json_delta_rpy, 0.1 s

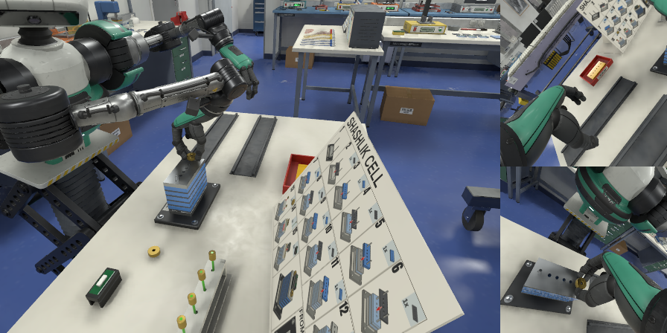R 417 22 123, 0 0 -100, -100 9 0, 19, tips 14 30 125, 24 63 126, 6 64 126, -10 40 66, -21 39 60. L 414 322 182, 0 -1 -100, -98 21 0, 77, tips 15 -1 124, 24 -93 125, 7 -93 126, -10 -40 66, -22 -39 59. Base. Camera 777 -516 496, -30 78 -54, 93 36 0

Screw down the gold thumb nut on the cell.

{"right": {"position": {"x": 0.3, "y": -0.7, "z": -0.2}, "rotation": {"roll": -0.2, "pitch": -0.5, "yaw": -9.7}, "grip": 0.03, "thumb": {"thumb_x": 0.1, "thumb_y": -2.8, "thumb_z": 0.9}, "middle": {"middle_x": 0.0, "middle_y": 0.7, "middle_z": 0.9}}}
